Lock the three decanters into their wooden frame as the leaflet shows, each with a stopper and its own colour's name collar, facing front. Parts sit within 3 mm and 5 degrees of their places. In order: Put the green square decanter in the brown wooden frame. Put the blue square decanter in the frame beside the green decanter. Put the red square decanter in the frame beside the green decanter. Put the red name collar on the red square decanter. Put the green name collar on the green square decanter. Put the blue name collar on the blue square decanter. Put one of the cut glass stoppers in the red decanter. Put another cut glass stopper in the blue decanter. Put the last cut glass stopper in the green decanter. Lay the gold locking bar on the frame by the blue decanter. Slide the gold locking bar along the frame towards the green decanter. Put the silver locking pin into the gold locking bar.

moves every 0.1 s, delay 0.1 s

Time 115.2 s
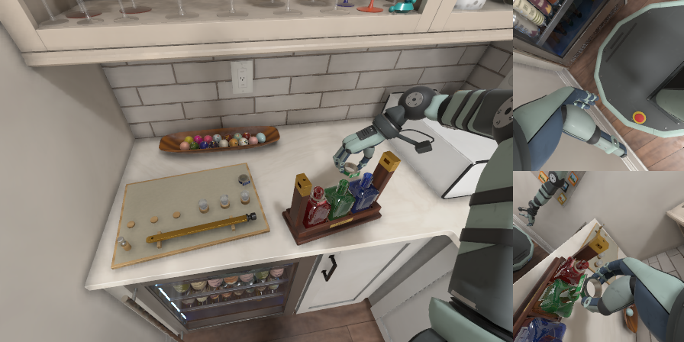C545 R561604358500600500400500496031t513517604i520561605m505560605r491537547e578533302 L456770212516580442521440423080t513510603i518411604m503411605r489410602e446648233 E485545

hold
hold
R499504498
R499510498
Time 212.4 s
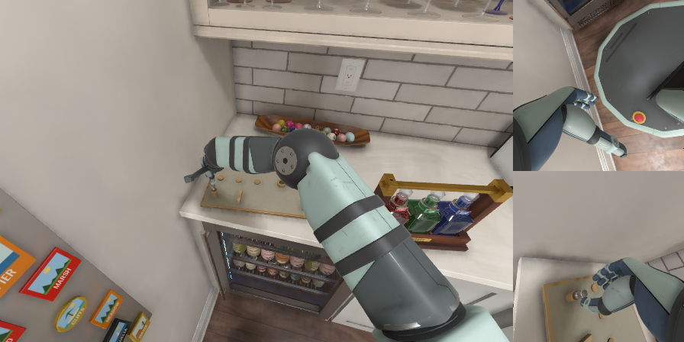C545 R462638379500600499454500589034t513516605i517562606m504563605r490563603e518557312 L456770212516580442521440423080t513510603i518411604m503411605r489410602e447648232 E485545

R502514499
R501511499
R501508498
R501504499
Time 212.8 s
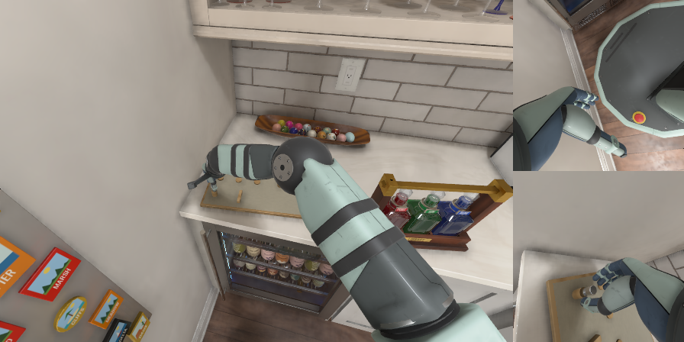C545 R462643379500600499454501589034t513516605i517562606m504563605r490563603e517560313 L456770212516580442521440423080t513510603i518411604m503411605r489410602e447648232 E485545

R501501499
hold
Rt500502500i500496499m500498500r500498500
Rt500505500i500493499m500495500r500494500
hold
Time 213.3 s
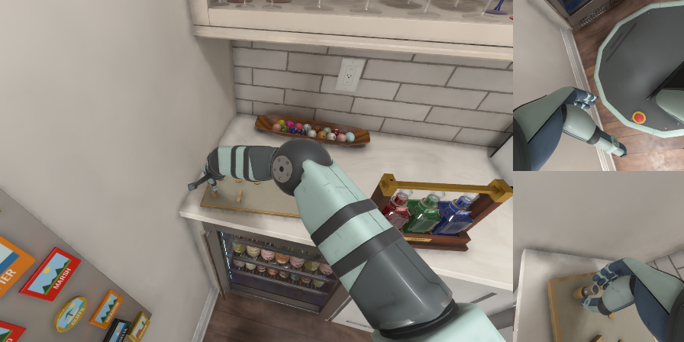C545 R462644379500600499454501589029t513518605i517559605m504561605r490561603e517561313 L456770212516580442521440423080t513510603i518411604m503411605r489410602e447648232 E485545

Rt499505500i500496500m500495500r500494500
Rt499504500i500496500m500495500r500494500
Rt500504500m500495500r500494500
Rt500504500i500496500m500495500r500494500
